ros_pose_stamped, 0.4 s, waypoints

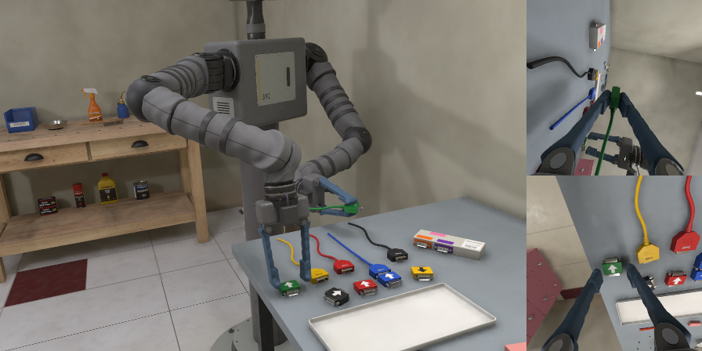R 586 -471 36, 16 -7 -98, 42 91 0, 49. L 529 -187 87, 98 -17 0, 0 0 100, 14. Camera 1143 -1040 492, -70 65 -29, 69 72 -6
right_pose: {position: {x: 0.5865, y: -0.4709, z: 0.0359}, orientation: {x: 0.212, y: 0.973, z: -0.018, w: 0.089}}
right_gripper: {position: 0.0487}
left_pose: {position: {x: 0.5286, y: -0.1875, z: 0.0866}, orientation: {x: 0.544, y: 0.455, z: 0.454, w: 0.540}}
left_gripper: {position: 0.0136}

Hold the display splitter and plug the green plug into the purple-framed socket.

right_pose: {position: {x: 0.6237, y: -0.3977, z: 0.0629}, orientation: {x: 0.160, y: 0.981, z: -0.014, w: 0.109}}
right_gripper: {position: 0.0557}
left_pose: {position: {x: 0.5289, y: -0.1874, z: 0.0866}, orientation: {x: 0.544, y: 0.455, z: 0.454, w: 0.540}}
left_gripper: {position: 0.0000}
